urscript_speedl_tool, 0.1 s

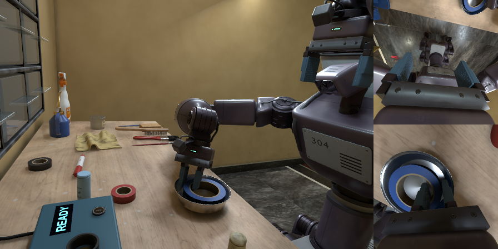R 37 289 519, -11 94 -31, -94 0 34, 28. L 290 -18 429, 0 100 0, -41 0 91, 94. Camera 333, 2 24 97, 99 -10 0

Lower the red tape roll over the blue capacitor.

speedl(in_tool([0.027, 0.008, -0.086, 0.00, 0.00, 0.00]), a=5) # right
rq_move(155) # right
speedl(in_tool([0.000, 0.000, 0.000, 0.00, 0.00, 0.00]), a=5) # left
rq_move(0) # left
